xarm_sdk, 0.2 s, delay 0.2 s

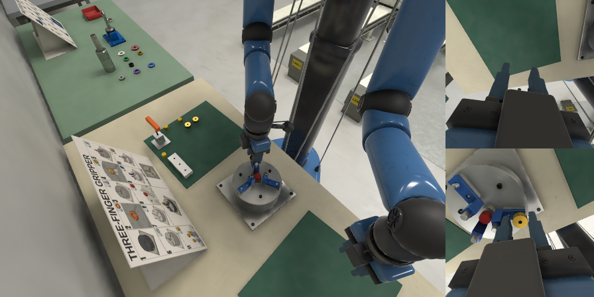R 393 73 130, 0 -1 -100, -45 -89 1, 30. L 490 426 223, 0 0 -100, -48 -88 0, 35. Base. Camera 730 321 763, -37 -44 -82, -72 69 -5
right.set_servo_cartesian([393.3, 73.3, 129.9, 179.7, -0.1, -27.0])
right.set_gripper_position(275)
left.set_servo_cartesian([489.6, 426.1, 222.9, 179.9, -0.1, -28.8])
left.set_gripper_position(312)
base.move(0.0, 0.0, 0.0)

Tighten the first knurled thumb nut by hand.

right.set_servo_cartesian([393.4, 73.2, 130.2, 180.2, 0.0, 23.9])
left.set_servo_cartesian([489.6, 426.1, 223.0, 179.9, -0.1, -28.8])
base.move(0.0, -0.1, 0.0)
